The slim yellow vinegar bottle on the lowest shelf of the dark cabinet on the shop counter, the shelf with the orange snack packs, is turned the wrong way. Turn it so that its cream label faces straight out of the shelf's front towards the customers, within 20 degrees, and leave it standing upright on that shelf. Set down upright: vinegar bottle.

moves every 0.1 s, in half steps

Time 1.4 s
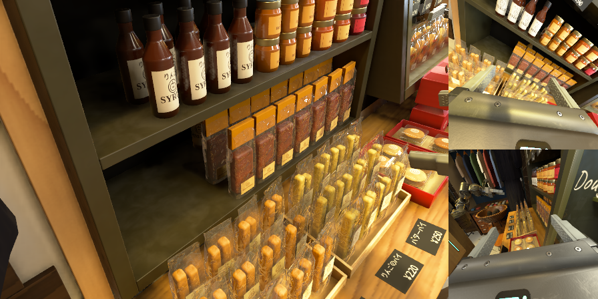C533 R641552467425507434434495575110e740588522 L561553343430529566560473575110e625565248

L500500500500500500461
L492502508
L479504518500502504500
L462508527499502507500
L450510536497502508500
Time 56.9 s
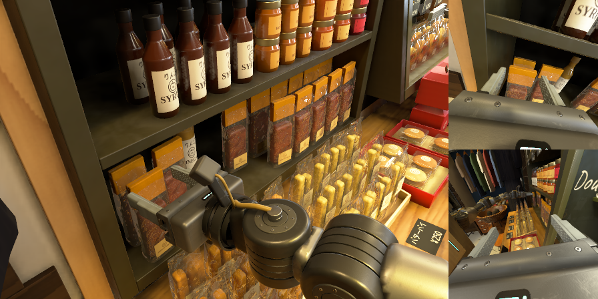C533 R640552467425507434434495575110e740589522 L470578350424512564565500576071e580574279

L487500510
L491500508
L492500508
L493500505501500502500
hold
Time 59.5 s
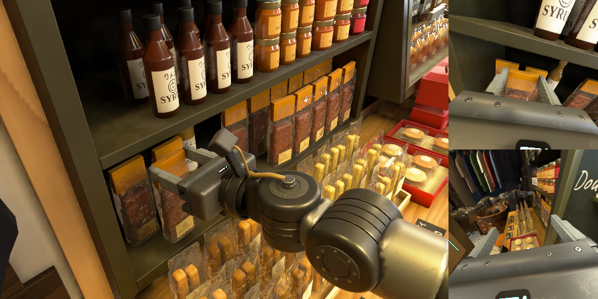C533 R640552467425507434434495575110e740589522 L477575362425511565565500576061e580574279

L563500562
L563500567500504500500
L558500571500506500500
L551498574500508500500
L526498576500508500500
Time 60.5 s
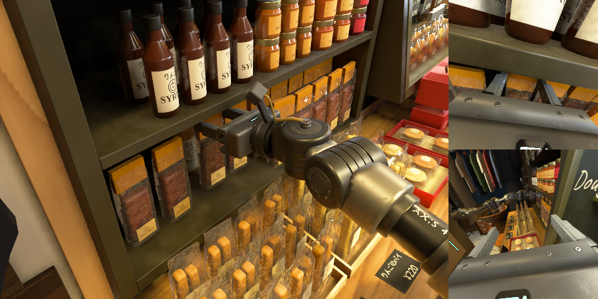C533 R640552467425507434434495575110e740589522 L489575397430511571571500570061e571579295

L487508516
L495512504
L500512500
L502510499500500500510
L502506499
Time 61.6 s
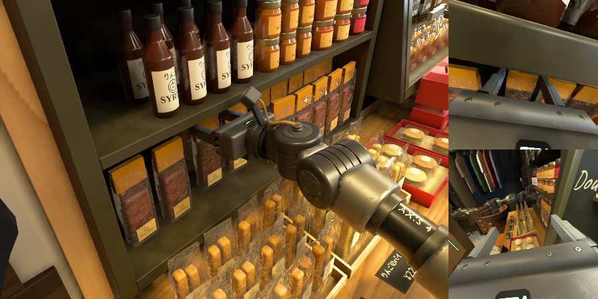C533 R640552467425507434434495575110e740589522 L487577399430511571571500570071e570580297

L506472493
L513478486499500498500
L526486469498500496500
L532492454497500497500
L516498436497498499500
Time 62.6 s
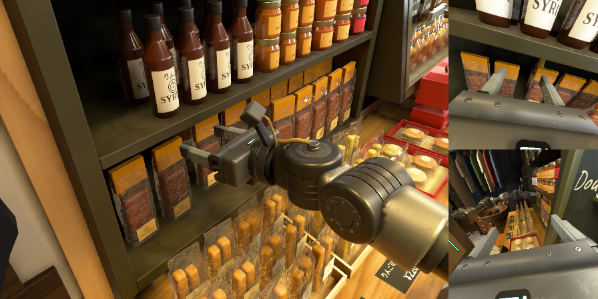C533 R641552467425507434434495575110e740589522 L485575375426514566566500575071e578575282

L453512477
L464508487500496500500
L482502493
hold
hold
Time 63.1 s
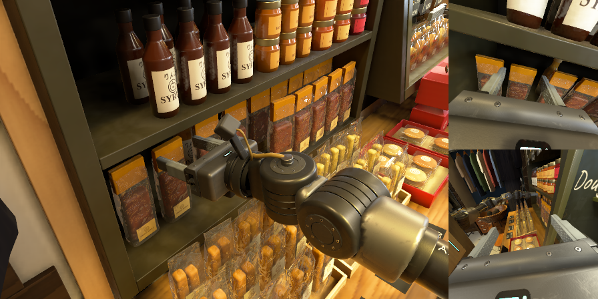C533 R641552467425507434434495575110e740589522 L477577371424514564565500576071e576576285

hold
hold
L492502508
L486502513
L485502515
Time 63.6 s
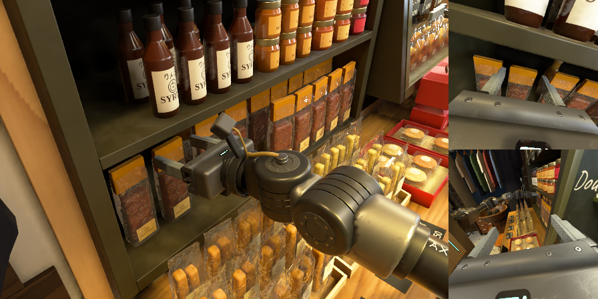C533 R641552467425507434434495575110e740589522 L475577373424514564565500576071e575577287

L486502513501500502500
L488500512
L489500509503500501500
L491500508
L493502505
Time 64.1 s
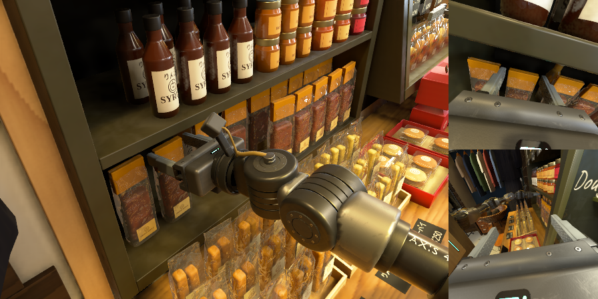C533 R640552467425507434434495575110e740589522 L472578375425512564565500576071e573578291

hold
L500498500
L500498500500500500460
L500500500500500500460
L500500500500500500460
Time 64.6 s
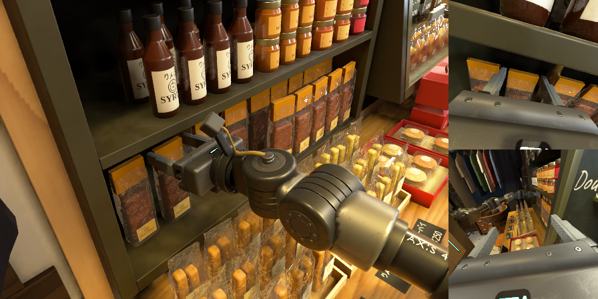C533 R641552467425507434434495575110e740589522 L472578376425512564565500576062e572578291

L500500500500500500460
L500498500500500500490
L500498500500500500490
L500498500500500500490
L500492500
L502486499
L502484499
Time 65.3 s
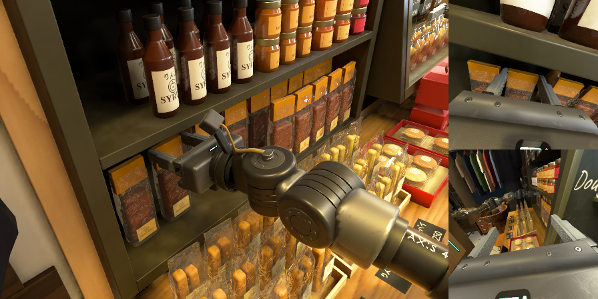C533 R640552467425507434434495575110e740589522 L472576376425513564565500576061e572578291

L500486500
L501492502
L501496502
hold
hold
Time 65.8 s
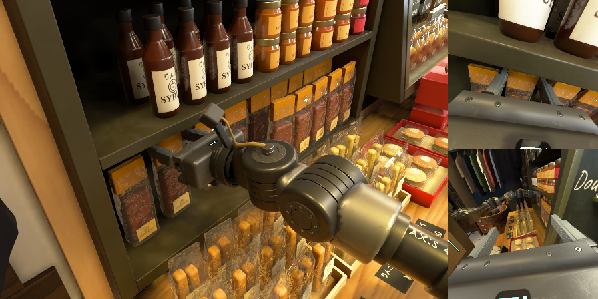C533 R641552467425507434434495575110e740589522 L472575376425513564565500576061e572577292

L514498496
L528500495
L543498493500502500500
L552500495500504500500
L560500503
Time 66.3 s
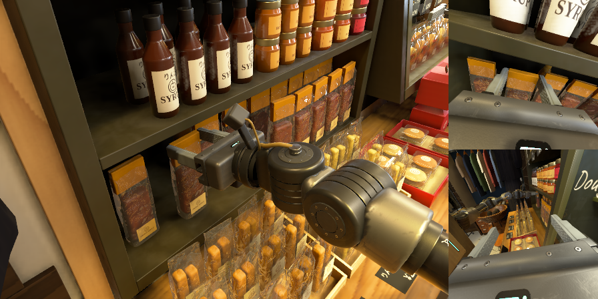C533 R641552467425507434434495575110e740589522 L481575374425512565566500575061e576576285

L565500516500504500500
L566500533500506500500
L565498546
L564500553500504500500
L563500556500506500500
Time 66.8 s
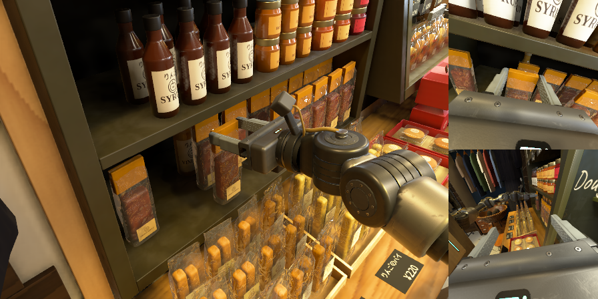C533 R641552467425507434434495575110e740589522 L499575385428512568568500573061e578575282

L560500555500506500500
L555500553
L549498549500504500500
L542498543e486498519
L534502533e490498517
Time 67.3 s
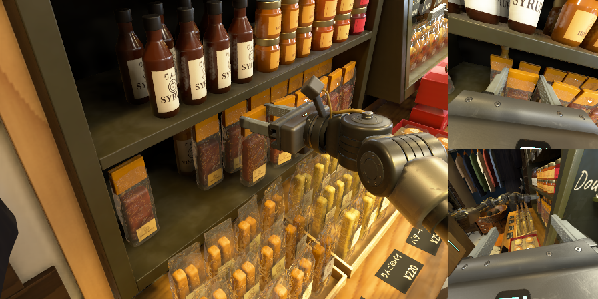C533 R640552467425507434434495575110e740589522 L512575398430512570571500571061e575576286

L524504525500502500500
L513512514
L503512503
L502512499
L502508499500500500510
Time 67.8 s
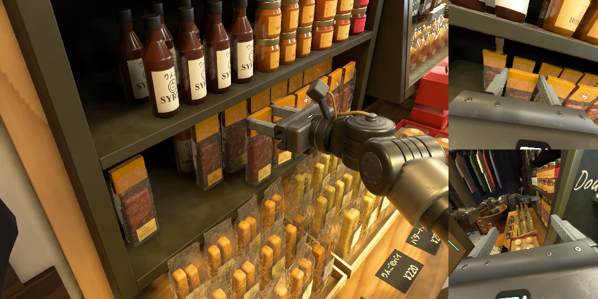C533 R641552467425507434434495575110e740589522 L515577400430513571571500570061e574577288

L500506500
hold
hold
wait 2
L500488500
L502478499
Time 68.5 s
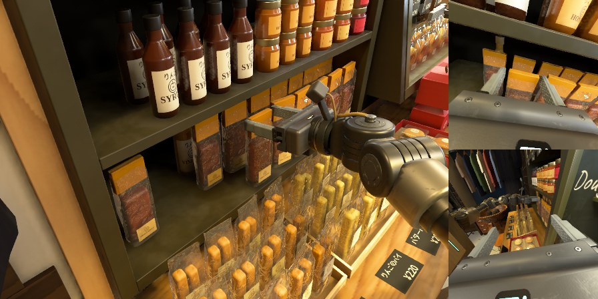C533 R641552467425507434434495575110e740589522 L514577400430513571571500570071e574577288

L505476496
L511478489
L519484479497500499500
L524490470
L513494460497498499500
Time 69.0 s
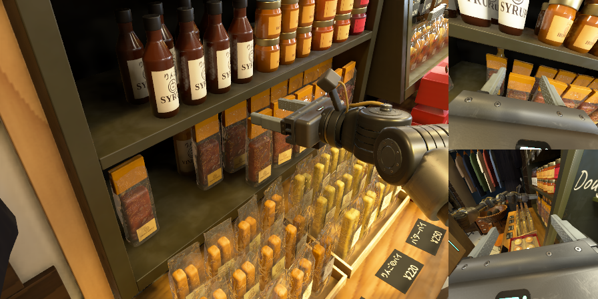C533 R641552467425507434434495575110e740589522 L518572396430514571571500570071e577574284

L494496450
L468498444499498498500
L446500440
L433502444500496500500
L427506446
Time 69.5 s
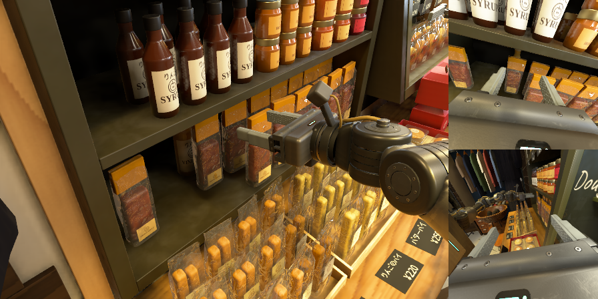C533 R641552467425507434434495575110e740589522 L508572382429515569569500572071e583571276

L423506448500496500500
L421506447500496500500
L420506449500496500500
L421508453500496500500
L423510457501496502500
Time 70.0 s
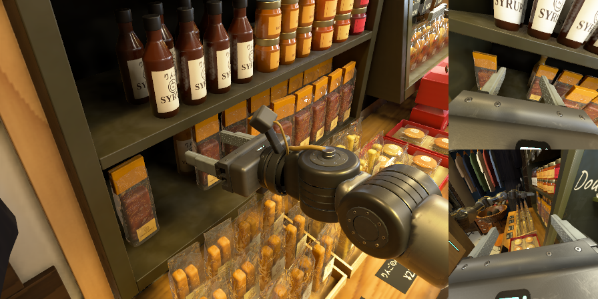C533 R641552467425507434434495575110e740589522 L487574368427515567567500574071e582572277

L426510460501496502500
L430508464500496500500
L436508468500496500500
L444506476
L451506482
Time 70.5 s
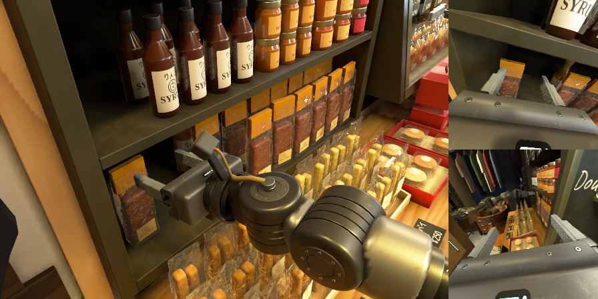C533 R641552467425507434434495575110e740589522 L469577359425514565566500575071e576575284

L460504487
L471502493500498500500
L484500498
hold
hold
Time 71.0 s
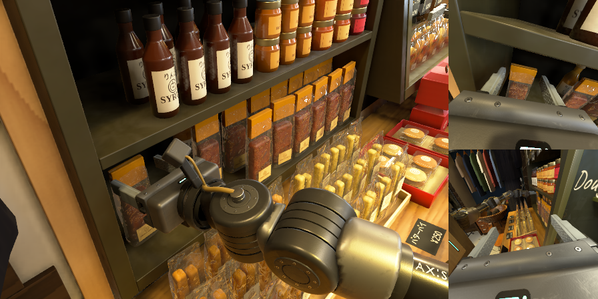C533 R641552467425507434434495575110e740589522 L462577357425514564565500576071e573577290

hold
hold
L493500505
L488502512501500502500
L485502515
L484502513
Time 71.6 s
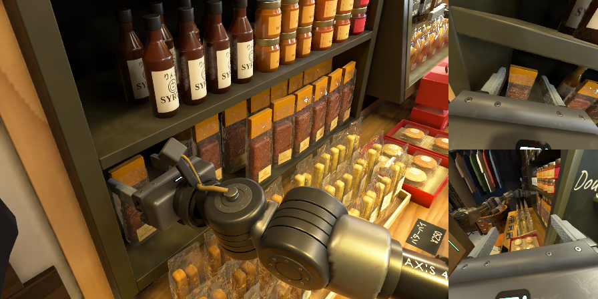C533 R640552467425507434434495575110e740589522 L460578359425514564565500576071e572577293

L487500510503500501500
L489500509
L491502508
L494500507
L497500503
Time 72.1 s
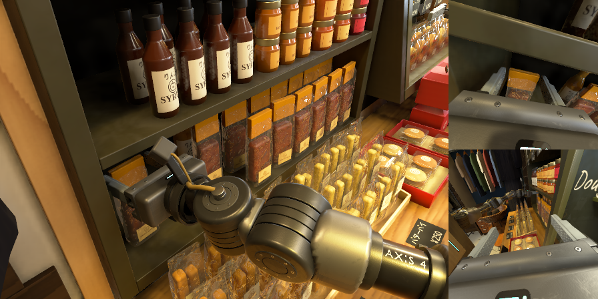C533 R640552467425507434434495575110e740589522 L457578361425513565565500576071e569578297

hold
hold
L500498500500500500460
L500498500500500500460
L502500499500500500460
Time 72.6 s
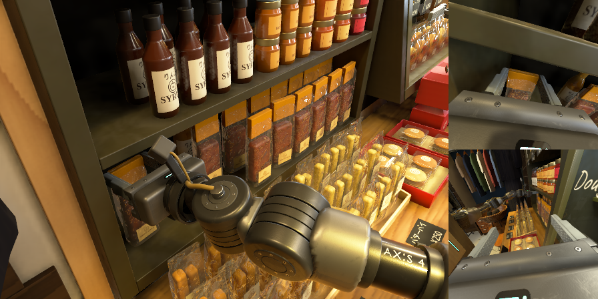C533 R641552467425507434434495575110e740589522 L457578361425513565565500576061e569578297

L502500499500500500490
L500500500500500500490
L500494500500500500490
L500486500
L500482500
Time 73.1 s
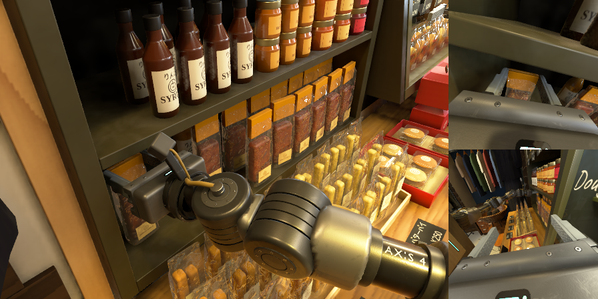C533 R640552467425507434434495575110e740589522 L457576361425513565565500576061e569577297

L501484502
hold
hold
hold
L516498502
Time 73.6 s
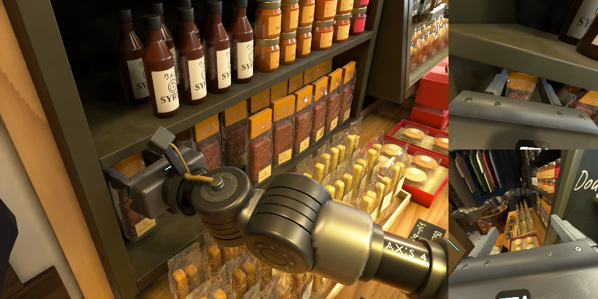C533 R640552467425507434434495575110e740589522 L457575362425513565565500576061e569577298

L532498508
L549498514500502500500
L560498518500504500500
L570500522500504500500
L575500529500504500500
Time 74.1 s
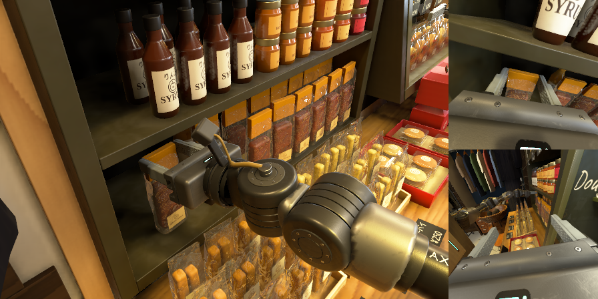C533 R640552467425507434434495575110e740589522 L472575366426513566566500575061e575576287

L578498536501506502500
L579498542500508500500
L572500547500506500500
L568500552500506500500
L559500551
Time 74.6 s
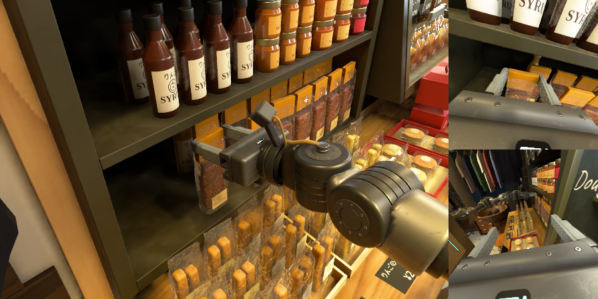C533 R641552467425507434434495575110e740589522 L492575378429512569570500571061e579574280

L550500546500504500500
L540502537
L529504527500502500500
L515510515
L504514505
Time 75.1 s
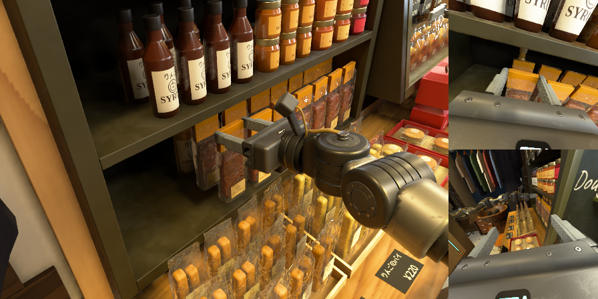C533 R641552467425507434434495575110e740589522 L500576386430512570571500570061e578575282

L500512500
L500508500500500500510
hold
hold
L502500499
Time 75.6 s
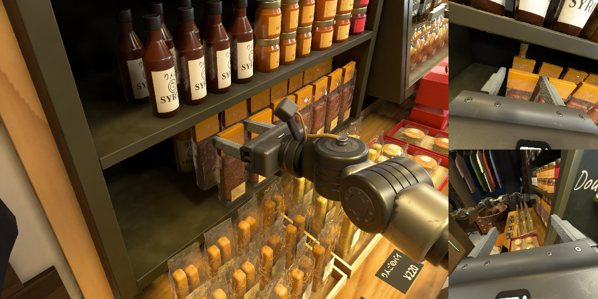C533 R641552467425507434434495575110e740589522 L500578386430512571571500570071e579575281

hold
hold
hold
L500488500
L502478499
L508474492
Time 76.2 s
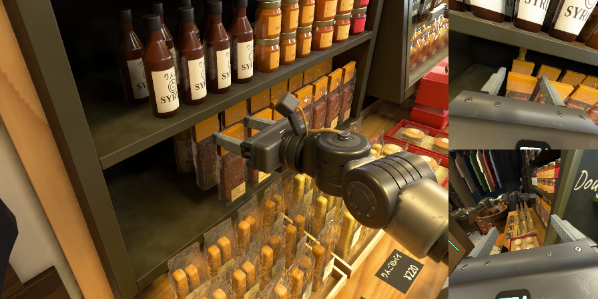C533 R640552467425507434434495575110e740589522 L500575386430512571571500570071e579575281

L516476482499500498500
L529482466497500497500
L541486452493500494539
L541480443492498491500
L538474440488498488500
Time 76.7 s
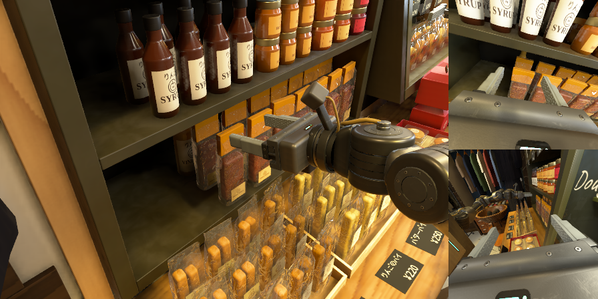C533 R641552467425507434434495575110e740589522 L509570374430520569570500571085e586569273

L534470442486498488500e525486472
L532472443486496487500e518496481
L529474446487496486500
L525478452488496488500
L519482464492496491500
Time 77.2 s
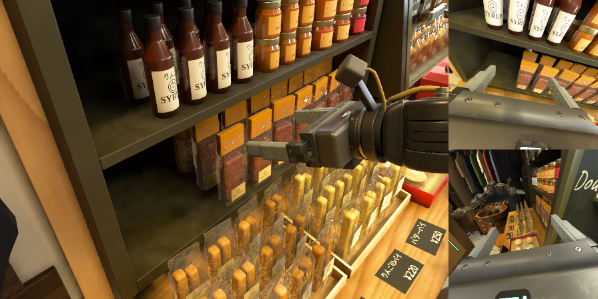C533 R641552467425507434434495575110e740589522 L517563360431534564568500573110e591566268

L515488474495498493500
L507494486496500495500
hold
hold
hold
